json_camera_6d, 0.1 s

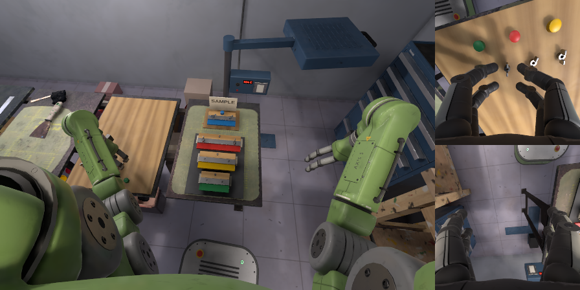R 374 74 636, 0 53 85, -99 -14 9, 126, tips 18 -74 147, 18 74 147, -18 74 147, -18 -74 147. L -416 70 803, 0 53 85, -93 -30 19, 30, tips 19 23 147, 18 -23 147, -18 -23 147, -18 23 147. Base. Camera 783, 0 -53 -85
{"right": {"position": [0.374, 0.074, 0.636], "rotation": [-0.169, 0.835, -0.523, -0.986, -0.143, 0.090], "gripper": 0.126, "thumb": [0.018, -0.074, 0.147], "index": [0.018, 0.074, 0.147], "middle": [-0.018, 0.074, 0.147], "ring": [-0.018, -0.074, 0.147]}, "left": {"position": [-0.416, 0.070, 0.803], "rotation": [-0.355, 0.792, -0.497, -0.935, -0.301, 0.188], "gripper": 0.030, "thumb": [0.019, 0.023, 0.147], "index": [0.018, -0.023, 0.147], "middle": [-0.018, -0.023, 0.147], "ring": [-0.018, 0.023, 0.147]}, "base": [0.000, 0.000, 0.000]}

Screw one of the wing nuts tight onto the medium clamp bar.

{"right": {"position": [0.374, 0.074, 0.636], "rotation": [-0.169, 0.835, -0.523, -0.986, -0.143, 0.090], "gripper": 0.126, "thumb": [0.018, -0.074, 0.147], "index": [0.018, 0.074, 0.147], "middle": [-0.018, 0.074, 0.147], "ring": [-0.018, -0.074, 0.147]}, "left": {"position": [-0.416, 0.073, 0.809], "rotation": [-0.338, 0.796, -0.501, -0.941, -0.287, 0.180], "gripper": 0.022, "thumb": [0.019, 0.017, 0.147], "index": [0.018, -0.018, 0.147], "middle": [-0.018, -0.018, 0.147], "ring": [-0.018, 0.018, 0.147]}, "base": [0.000, 0.000, 0.000]}
